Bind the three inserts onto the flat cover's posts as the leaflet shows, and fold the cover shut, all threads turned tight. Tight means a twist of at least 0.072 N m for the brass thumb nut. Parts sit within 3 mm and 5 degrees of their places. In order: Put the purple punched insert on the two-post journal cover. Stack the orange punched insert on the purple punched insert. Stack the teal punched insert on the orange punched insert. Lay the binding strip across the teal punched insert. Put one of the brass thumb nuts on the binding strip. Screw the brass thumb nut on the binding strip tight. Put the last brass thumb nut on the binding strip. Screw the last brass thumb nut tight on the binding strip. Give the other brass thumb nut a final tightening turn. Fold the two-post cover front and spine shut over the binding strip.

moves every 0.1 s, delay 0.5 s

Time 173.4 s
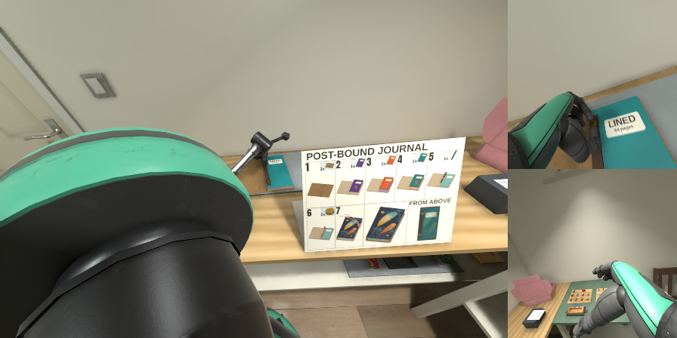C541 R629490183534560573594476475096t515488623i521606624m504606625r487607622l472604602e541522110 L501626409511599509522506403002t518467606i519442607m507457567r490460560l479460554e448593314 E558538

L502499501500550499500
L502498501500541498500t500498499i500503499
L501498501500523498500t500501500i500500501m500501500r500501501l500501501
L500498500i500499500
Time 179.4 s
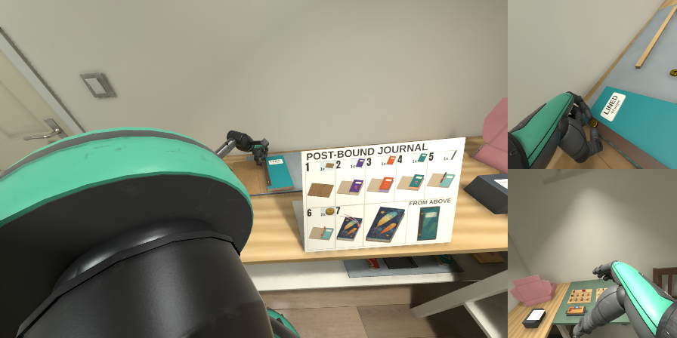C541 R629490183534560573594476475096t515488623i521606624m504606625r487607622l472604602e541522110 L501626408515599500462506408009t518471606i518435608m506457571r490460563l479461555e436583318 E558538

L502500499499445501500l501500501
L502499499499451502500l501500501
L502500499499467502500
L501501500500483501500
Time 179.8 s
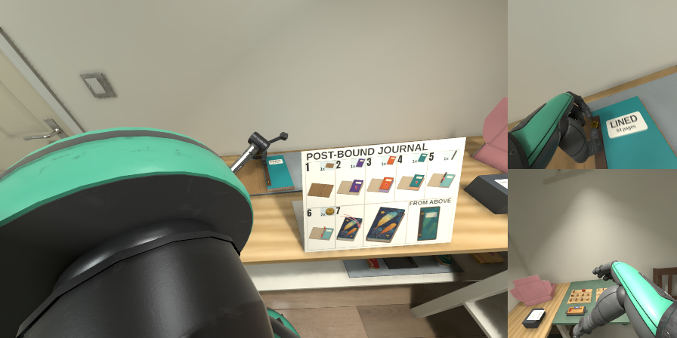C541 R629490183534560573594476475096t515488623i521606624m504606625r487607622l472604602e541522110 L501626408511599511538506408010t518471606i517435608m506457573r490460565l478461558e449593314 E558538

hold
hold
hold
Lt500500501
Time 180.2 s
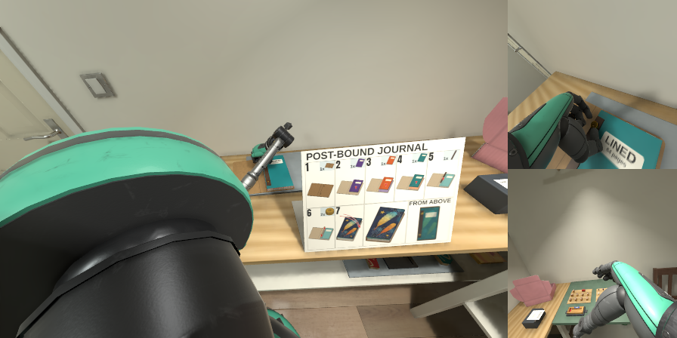C541 R629490183534560573594476475096t515488623i521606624m504606625r487607622l472604602e541522110 L500626408500599516591507460010t518471606i517435608m506457574r490460566l479461559e476592320 E558538

Li501504500
L501500500i501505500
L501501500499500500500
Li500505500
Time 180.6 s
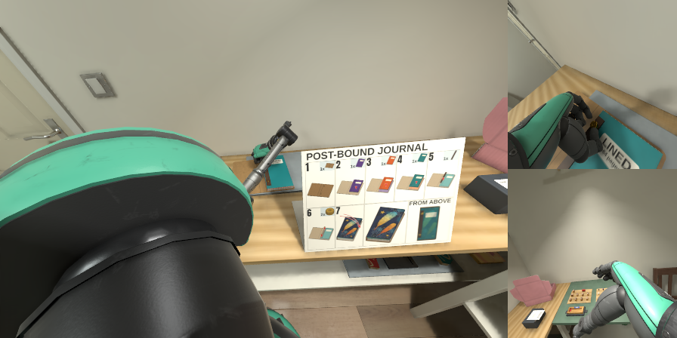C541 R629490183534560573594476475096t515488623i521606624m504606625r487607622l472604602e541522110 L501626408498599516593507465009t518471606i517435608m506457574r490460566l479461559e478591321 E558538

Lt500500499i500501500
L500500500500501500500t500497499i500502499m500500499r500500499l500500499
L500500500500503500500t500495498i500503497m500500497r500500497l500500497
L499500501500506500500t501493498i501506497
L499500501500513500500m500500497r500500497
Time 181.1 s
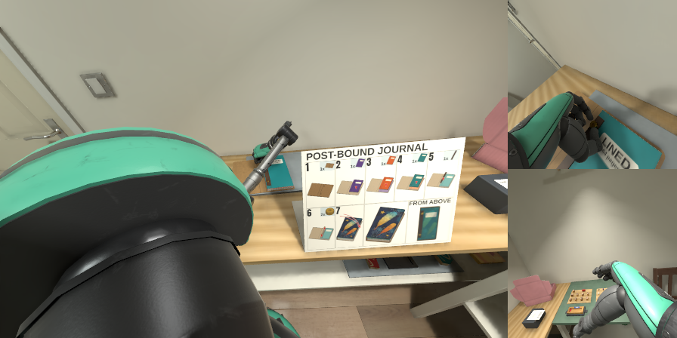C541 R629490183534560573594476475096t515488623i521606624m504606625r487607622l472604602e541522110 L501626408498599515593507465006t518470606i518440608m506457574r490460566l479461559e478591321 E558538

L498500501501531500500m500500497r500500497l501499498e462509490
L498500502501546500500t500494498m500500497l501499498
L498500502500553500500m500500497r500500497l501499498
L499500502500554500500i501506498m500500497r500500497l500500498
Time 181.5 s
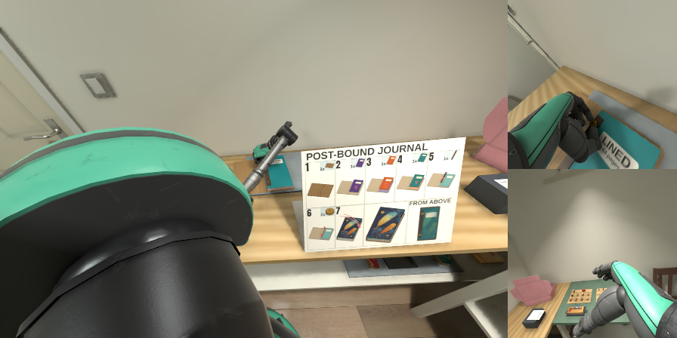C541 R629490183534560573594476475096t515488623i521606624m504606625r487607622l472604602e541522110 L501626408499599515592507460003t518468606i519442606m506457572r490460563l479461557e477592321 E558538

L500500502500554500500e446487494
L500500501500555499500m500500497r500499498l500500498
L501500501500555499500
L501500501500553499500
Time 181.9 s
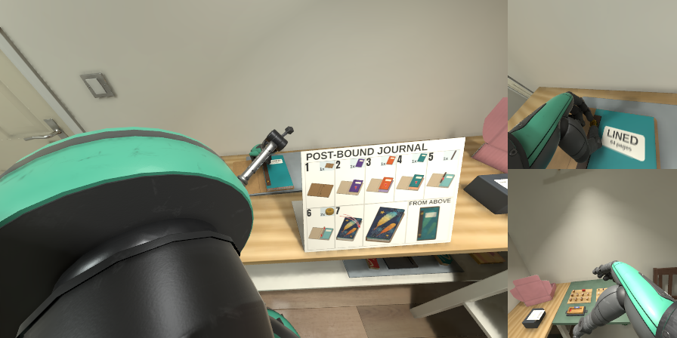C541 R629490183534560573594476475096t515488623i521606624m504606625r487607622l472604602e541522110 L501626409507599513555507417002t519467606i519442607m506457568r490460561l479460555e458595316 E558538

L501500501500550499500m500499498r499499499l500499499
L501500501500548499500
L501500501500549499500
L501500501500549498500t500496498i501505497m500499499r500499499l500499499
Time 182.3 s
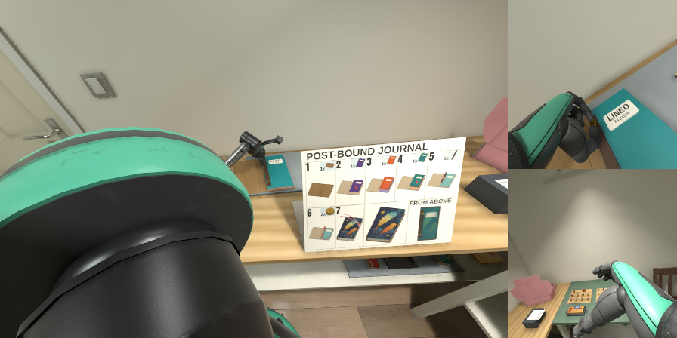C541 R629490183534560573594476475096t515488623i521606624m504606625r487607622l472604602e541522110 L501626409514599502478505403002t518466606i518442608m506457565r490459558l479460552e439587316 E558538

L501499500501537498500t500498499i500502499m500499500l500500499
L500499500501519498500t500501500i500499500m500500501r500500501l500501500
L500499500500505499500m500501501r500501501l500501501
L500498499500496500500t500502500i500498500
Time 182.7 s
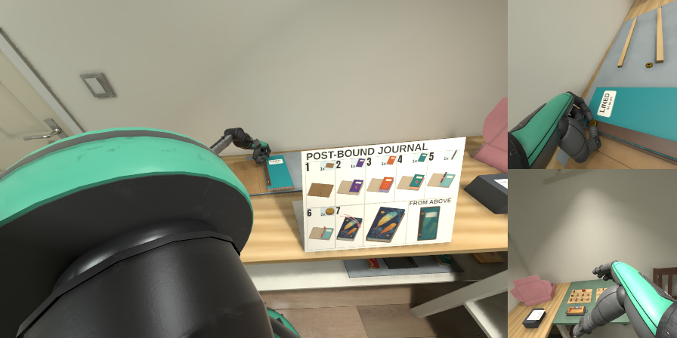C541 R629490183534560573594476475096t515488623i521606624m504606625r487607622l472604602e541522110 L502627409511599492419505442002t518466606i518442608m506456563r490459557l478459552e438576326 E558538

L499499500499479501500t500503500i500498500e484512483
L498500499499461501500t500504500i500496500e474520471
L497500499500452500500t500502500m500501505r500501503l501500502e474521467
L498498499501451500500i499497500m500501507r500501506l501501505
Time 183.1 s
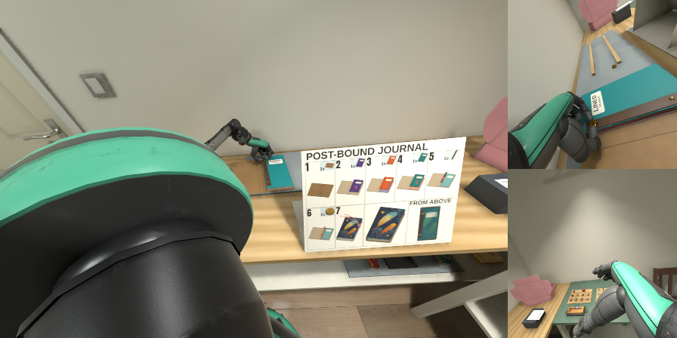C541 R629490183534560573594476475096t515488623i521606624m504606625r487607622l472604602e541522110 L502626408511599488404507473004t518467606i518440608m506456563r490459557l478459551e446573333 E558538

L500499499500451500500m500501507e496519477
L500500499500450500500m500499506r500500504
L500500499501448500500m500499504r500500502l500500502
L501499499501447501500m500500502r500500502l500500502
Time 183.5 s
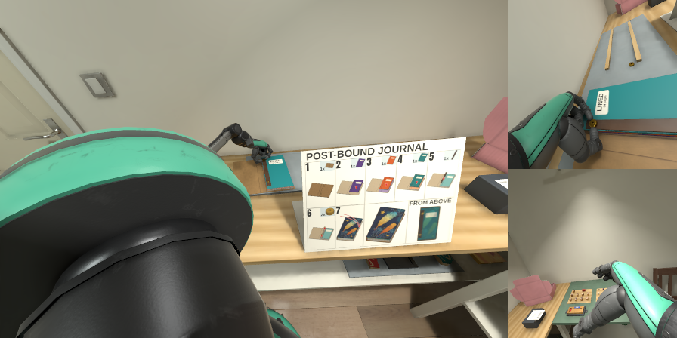C541 R629490183534560573594476475096t515488623i521606624m504606625r487607622l472604602e541522110 L502626408513599492421505439008t518470606i518437608m506456564r490459558l478459552e440577326 E558538

L501499499500446501500m500500501r500500502
L501500499500445501500m500500501
L502500499500445501500l500500501
L502500499499445501500
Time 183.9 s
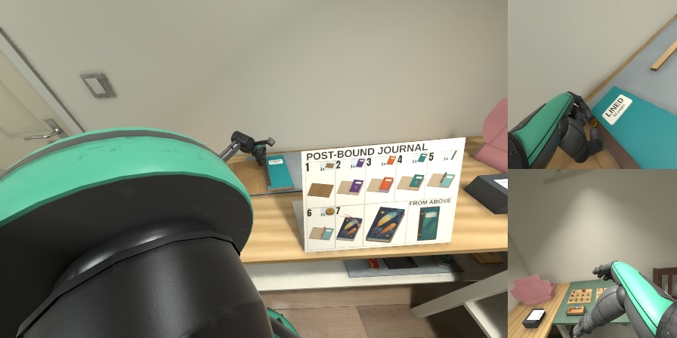C541 R629490183534560573594476475096t515488623i521606624m504606625r487607622l472604602e541522110 L501626408515599503482506402009t518470606i517435608m506457572r490460564l479460557e437586316 E558538

L502500499499452501500
L502501499499469502500t500500501l501501501
L501501500499485502500
L500501499499494501500
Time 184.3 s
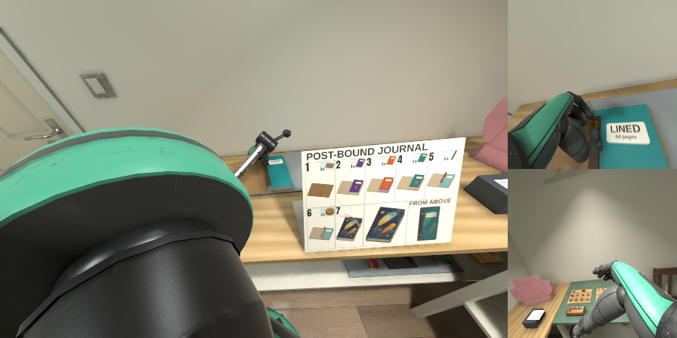C541 R629490183534560573594476475096t515488623i521606624m504606625r487607622l472604602e541522110 L501626408507599514565506424009t518470606i517435608m506457574r490460566l478460559e461595316 E558538

hold
L500501500500500500500
hold
Li501505500
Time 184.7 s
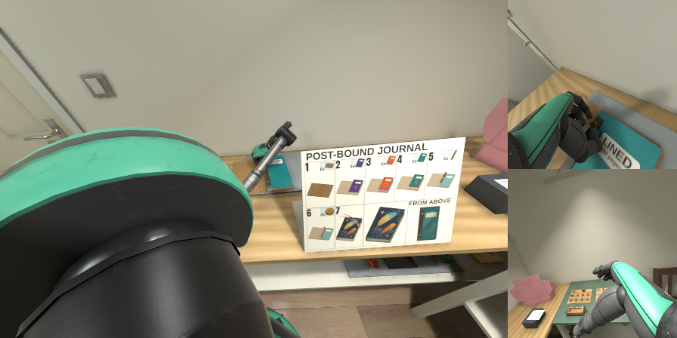C541 R629490183534560573594476475096t515488623i521606624m504606625r487607622l472604602e541522110 L501626408499599515592507462009t518470606i517435608m506457574r490460566l479461560e476592320 E558538

L501500500t500501500
Li501505500
Li501505500
Lt500497500i500502499m500500499l500500499
Lt500494499i500504498m500500497r500500498l500500498
Lt500493498i500504497r500500497l501500497
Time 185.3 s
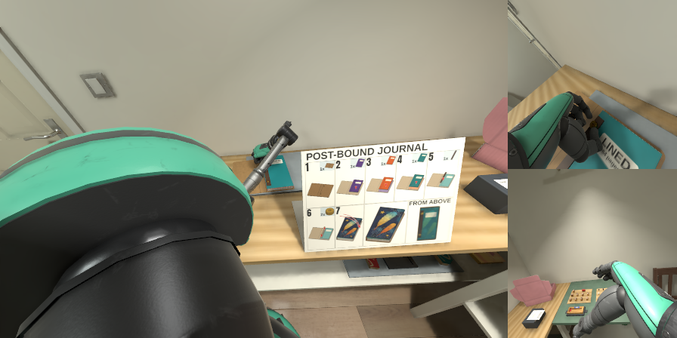C541 R629490183534560573594476475096t515488623i521606624m504606625r487607622l472604602e541522110 L501626408498599515593507465008t518470606i518437608m506457574r490460566l479461560e478591321 E558538

Lt500496498i500503498m500500497
Lt500496498i500504498m500500497r500500497l501500497
Lm500500497r500500497
L499500500500501500500t500495498i501505498m500500497l500500497
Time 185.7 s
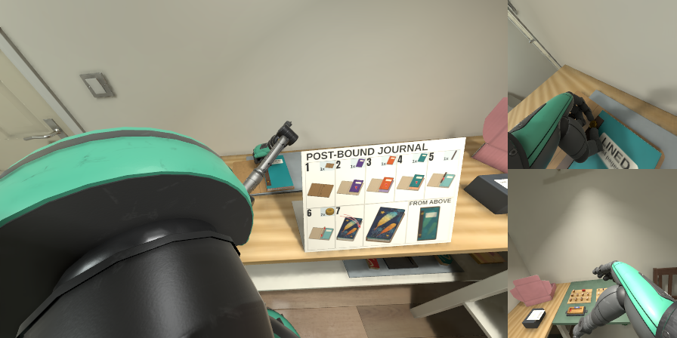C541 R629490183534560573594476475096t515488623i521606624m504606625r487607622l472604602e541522110 L501626408498599515593507465006t518470606i519442608m506457574r490460566l479461560e479591321 E558538

Lm500500497r500500497
L499500501500503500500i501506497m500500497l500500498
L499500501500506500500t500495497m500500497r500499497l500499498
L499500501500515500500m500500497e480505496
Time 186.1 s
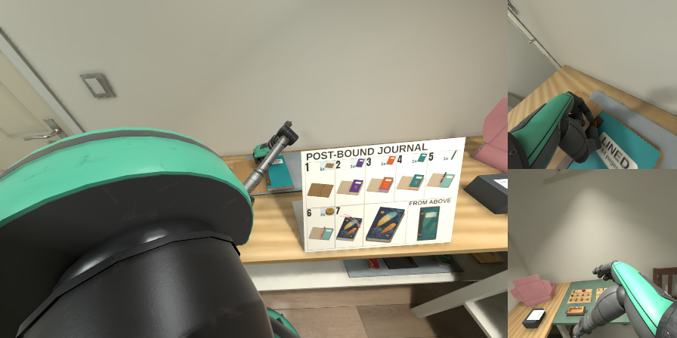C541 R629490183534560573594476475096t515488623i521606624m504606625r487607622l472604602e541522110 L501626408498599515593507465003t518467606i518442607m506457570r490460562l480461556e479591321 E558538

L498501501500533500500m500499498
L498501502500547500500
L498500502500553500500m500499499r499499499l500499499
L499500502500555500500e442494489
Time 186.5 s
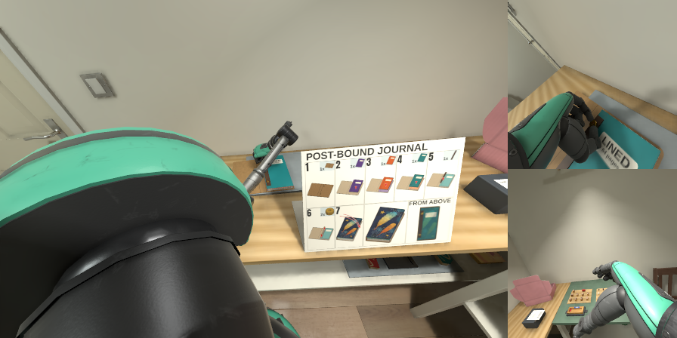C541 R629490183534560573594476475096t515488623i521606624m504606625r487607622l472604602e541522110 L501626408499599515593507463002t518467606i518442608m506457566r490461559l479461554e478592321 E558538

L500500502501555499500
L500500501500555499500r500499499l500499499
L501500501500555499500
L501500501500553499500
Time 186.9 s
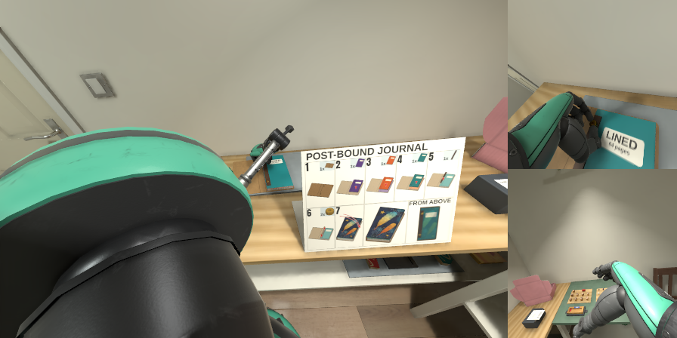C541 R629490183534560573594476475096t515488623i521606624m504606625r487607622l472604602e541522110 L501626409506599513562507422003t518467606i518442608m506456564r490460558l479460552e458595316 E558538

L501500501501550499500r500498499
L501500501501548499500
L502500501500549499500
L502500501500549499500t500496498i501505498
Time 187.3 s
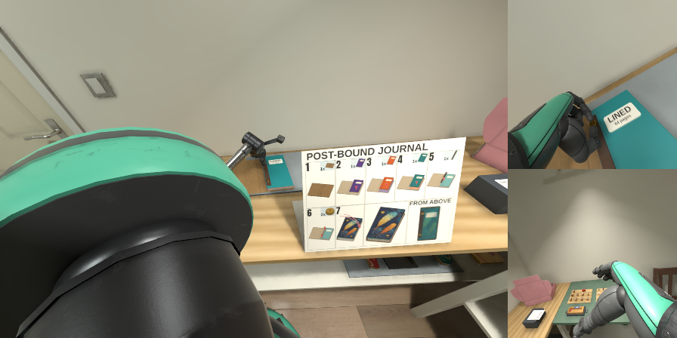C541 R629490183534560573594476475096t515488623i521606624m504606625r487607622l472604602e541522110 L501626409513599505496506400003t518466606i518442608m506455563r490459557l478459551e442590315 E558538

L501499500501535498500t500499499i500502499
L501498500501517498500t500501500i500499500r500501500
L500498500500504500500
L499498500500495500500t500502500i500498500
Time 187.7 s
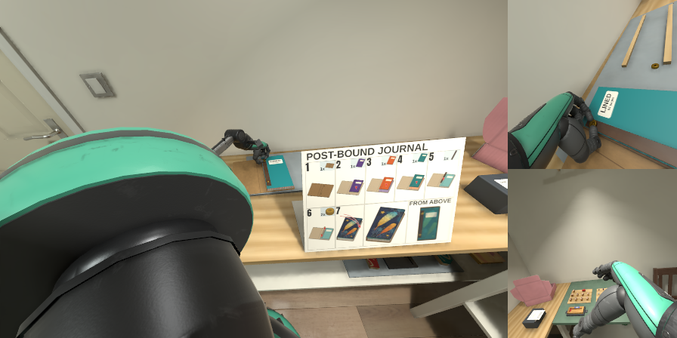C541 R629490183534560573594476475096t515488623i521606624m504606625r487607622l472604602e541522110 L502627409513599494430505429003t518466606i518442608m506455563r490457556l478458551e436578323 E558538

L499499500500477501500t500503500i500497500
L499500499499459501500t500503500i499495500m500501503r500501502l500501501e469516471
L498499498500452500500m500500506r500501504l501502505e476523466
L498499499501452499500m500500506r500503505l500501504
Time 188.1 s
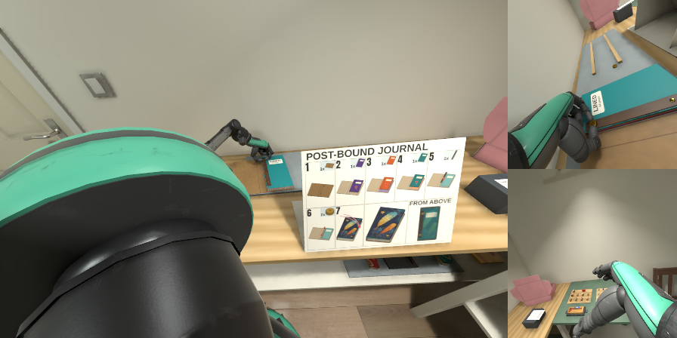C541 R629490183534560573594476475096t515488623i521606624m504606625r487607622l472604602e541522110 L502626408510599488404507473004t518467606i518441608m506455563r490457556l478458551e446573333 E558538

L499499499501451500500m500500506r500501506l501502504e499522476
L500500499500450500500m500500505l500501505
L500500500500448500500m500501505r500499503
L500500500500446500500m500500502r500500502
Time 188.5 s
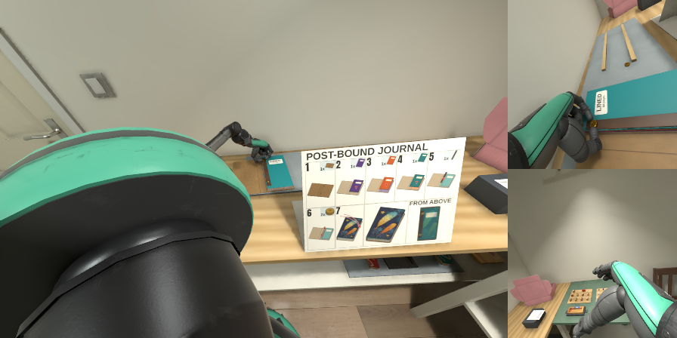C541 R629490183534560573594476475096t515488623i521606624m504606625r487607622l472604602e541522110 L502626408513599492423505437008t518470606i518437608m506456564r490458557l478459551e437579323 E558538

L501499499500445501500m500500502r500500502
L501499498500445502500r500500502
L502500498500445502500
L502500499500445501500
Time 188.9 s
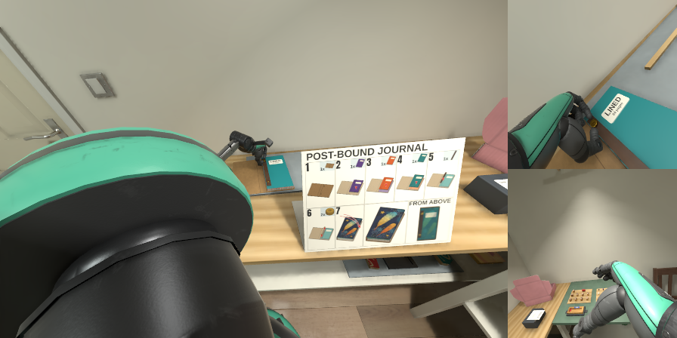C541 R629490183534560573594476475096t515488623i521606624m504606625r487607622l472604602e541522110 L501626408515599503483506402010t518470606i517435608m506456572r490460563l479461557e441589315 E558538

L502500499499453501500
L502500499499471502500
L501501499499486502500
hold
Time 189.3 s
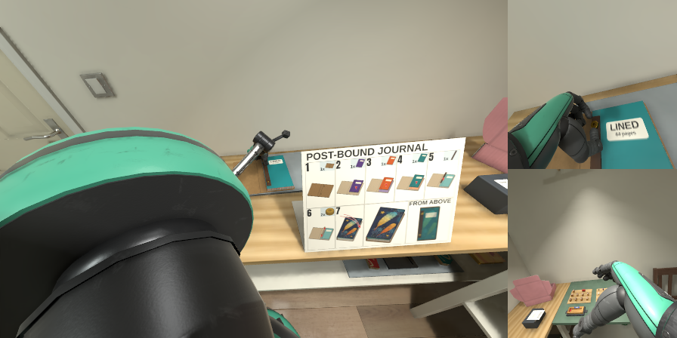C541 R629490183534560573594476475096t515488623i521606624m504606625r487607622l472604602e541522110 L501626408508599513559506419010t518470606i517435608m506456574r490460565l478461559e462595316 E558538

L500500500500499500500
Lt500500501
hold
Lt500495501i501505500
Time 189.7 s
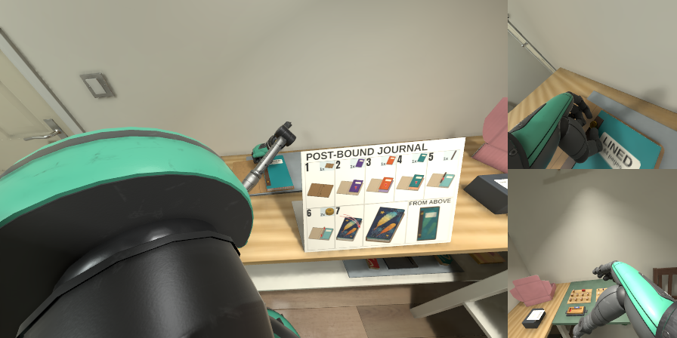C541 R629490183534560573594476475096t515488623i521606624m504606625r487607622l472604602e541522110 L501626408499599515593507463010t518470606i517435608m506456574r490460566l478461559e478591321 E558538

hold
Lt500498500i501505500
Lt500502500i500505500
L499501500500501500500t500500499i500501499m500500499
Lt500497498i500502498m500500497r500500498l501499498
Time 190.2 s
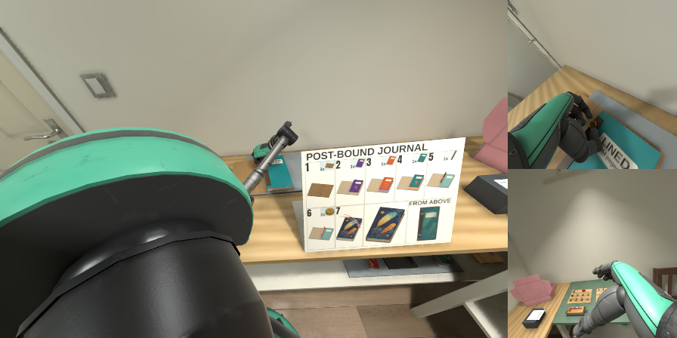C541 R629490183534560573594476475096t515488623i521606624m504606625r487607622l472604602e541522110 L501626408498599515593507465009t518470606i517435608m506456574r490460566l478461559e478591321 E558538

L499501500500503500500t501494497i501503497r500500497
L499500500500506500500m500500497l501499497
L499500501500517500500t500494498i501505498m500500497r500500497e478506496
L498500502500535500500m500500497r500500497l500500498
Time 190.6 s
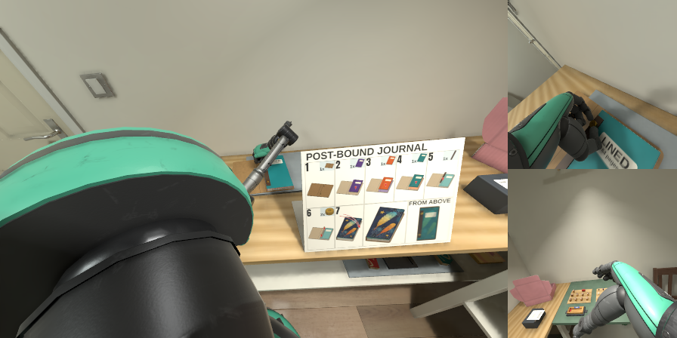C541 R629490183534560573594476475096t515488623i521606624m504606625r487607622l472604602e541522110 L501626408498599515593507465005t518469606i518441608m506456574r490460566l478461559e478591321 E558538

L498500502500549500500m500500497l500500498
L498500502500554500500m500500497r500500497l500500498
L499500502500554500500e442492489
L500500502501554499500i501506498m500500497r500499497l500499498
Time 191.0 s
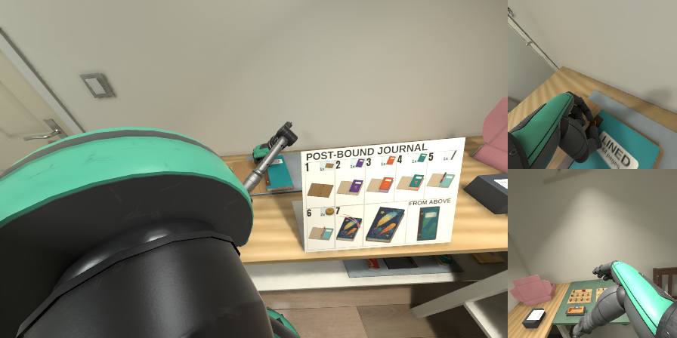C541 R629490183534560573594476475096t515488623i521606624m504606625r487607622l472604602e541523110 L501626408499599515590507458003t518467606i519441607m506456571r490459563l479460557e474593320 E558538

L501500501500555499500
L501500501500555499500m500500497r499499498l500499498
L501500501500553499500
L501500501501550499500
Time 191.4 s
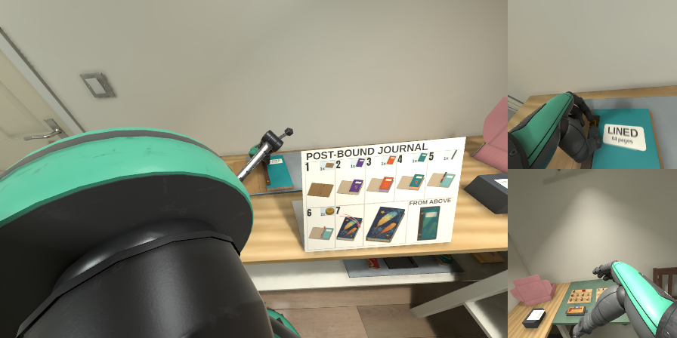C541 R629490183534560573594476475096t515488623i521606624m504606625r487607622l472604602e541522110 L501626409509599511542506410003t518467606i519442607m507456567r490460560l479460554e451593315 E558538

L501500501501548499500m500499499r500499499l500499499
L502500501500549499500
L502500501500548499500t501497498i501505498
L501499500501534498500t500499499i500502499l500501500
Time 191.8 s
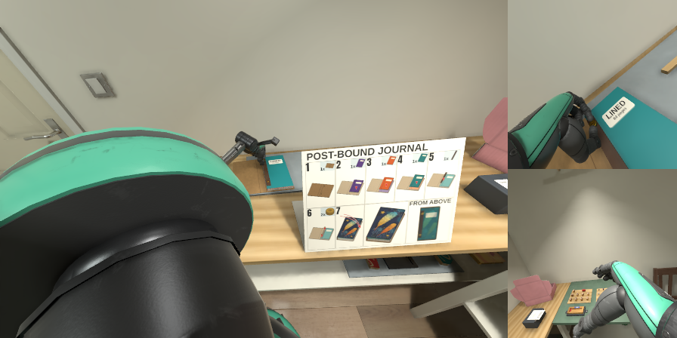C541 R629490183534560573594476475096t515488623i521606624m504606625r487607622l472604602e541522110 L502627409514599500465505406002t517466606i519441607m507456564r490459557l478459552e436582319 E558538

L501499500501516499500t500501500i500499500m500501501r500501501l500501501
L500499499500503500500i500498500
L500498499500493500500t500503501i500498500
L499499500500475500500t500503501i500497500e480514480
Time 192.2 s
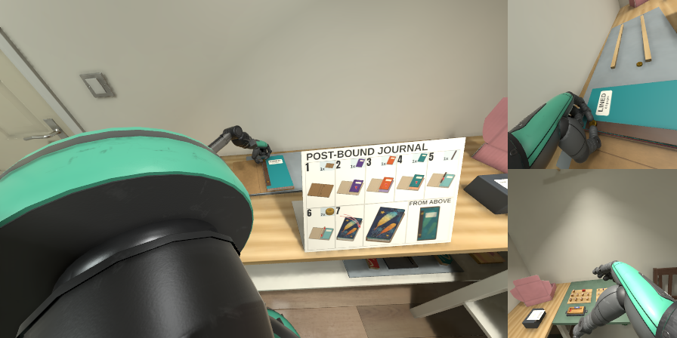C541 R629490183534560573594476475096t515488623i521606624m504606625r487607622l472604602e541522110 L502627409511599490412505452003t518466606i519442608m507455563r490458556l478458551e443574330 E558538

L498500500499458501500t500503500i500496500m500500501r500500501l501500501e473521469
L497499499500451500500i499497500m500501505r500501504l501501504e476521468
L499498499501451500500i499498500m500501507l500500503
L500499499500451500500m500501507l500502505
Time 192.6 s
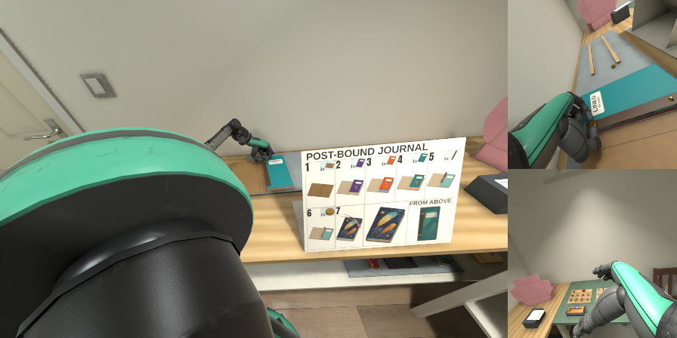C541 R629490183534560573594476475096t515488623i521606624m504606625r487607622l472604602e541522110 L502626408510599488404507472004t518467606i519440608m507456564r490459557l478459552e445573332 E558538

L500500499500450500500m500499506r500499504e514525482
L500500499501448500500l501501503
L500500499501446500500r500499503
L501499499500445501500r500500502l501500501
